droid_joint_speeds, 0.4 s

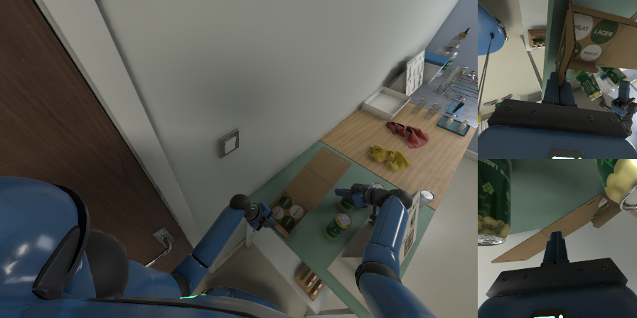R joints 22 28 64 44 -83 -80, 651 -283 172, 40 59 -70, -82 57 1, 0. L joints -19 -3 101 31 -76 -110, 439 -25 128, 17 -59 -79, 75 -44 49, 6. Torso joints 816. Base. Camera 104 22 918, 62 19 -76, 29 -96 0

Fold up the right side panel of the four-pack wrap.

[0.00, 0.01, -0.01, 0.00, 0.00, 0.00, 1.00, 0.13, -0.40, 0.00, 0.44, 0.69, -0.74, 1.00, 0.000, 0.000, 0.000, 0.000]
